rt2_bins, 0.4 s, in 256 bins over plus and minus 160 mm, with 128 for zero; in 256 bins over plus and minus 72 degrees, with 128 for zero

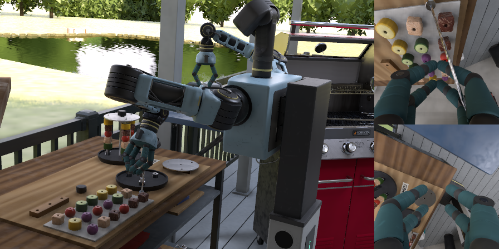R 442 -373 338, -1 0 -100, -88 -48 0, 27, tips 19 -22 131, 19 22 131, -19 22 131, -19 -22 131. L 362 235 133, 1 53 -85, -100 3 0, 0, tips 19 8 130, 19 -6 130, -19 -6 131, -19 6 131. Base. Camera -467 1403 639, 47 -85 -24, -87 -50 6

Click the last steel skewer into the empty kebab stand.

0 128 128 128 128 128 128 193 128 128 128 128 128 128 128 128 128 128 128 128 141 125 123 127 128 116 255 128 128 128 128 128 128 128 128 128 128 128 128 128 128 128
